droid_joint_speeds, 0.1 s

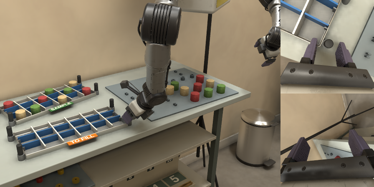R joints -62 34 -77 108 -75 -114 57, -250 -231 159, 37 -62 -69, -49 50 -71, 94. L joints -51 71 -30 115 -63 -31 114, 137 397 43, 62 -17 -77, -26 -97 1, 46. Torso joints 561. Base. Camera -371 1382 644, 39 -82 -42, -90 -43 0

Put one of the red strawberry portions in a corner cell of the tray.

[0.00, 0.01, 0.00, 0.00, 0.01, 0.00, 0.01, 0.00, 0.13, 0.33, -0.45, 0.41, 0.28, -0.50, -0.13, 0.51, 0.001, 0.000, 0.000, 0.00]
